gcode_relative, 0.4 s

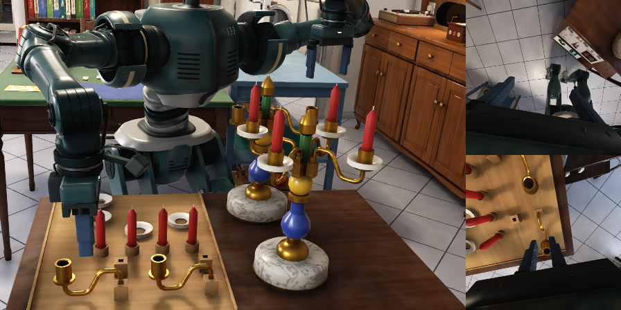R 562 -489 110, 1 3 -100, 91 -41 0, 23. L 260 282 252, 0 0 -100, 0 -100 0, 110. Base. Camera 1258 -733 543, -75 55 -36, 57 82 7

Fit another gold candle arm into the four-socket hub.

T1 G91 G1 X8.7 Y18.0 Z-30.6
